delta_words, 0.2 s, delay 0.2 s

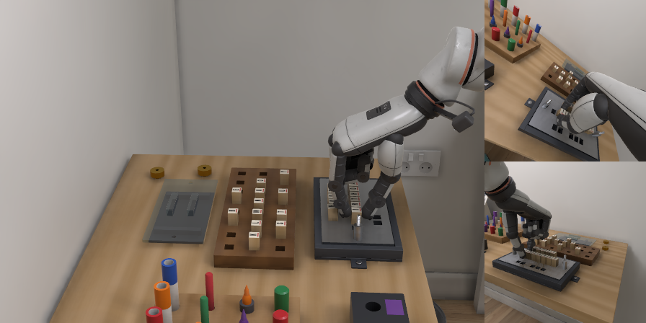R 176 589 1018, -7 100 1, -99 -7 11, 3, tips 21 50 177, 22 84 178, 9 64 89, -14 60 80, -31 60 73. Base. Camera 642, -1 44 90, 100 2 0

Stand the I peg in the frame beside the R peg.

R right 0 open 6t500497500i499505500m500500500r500500500l501499500 B500500500
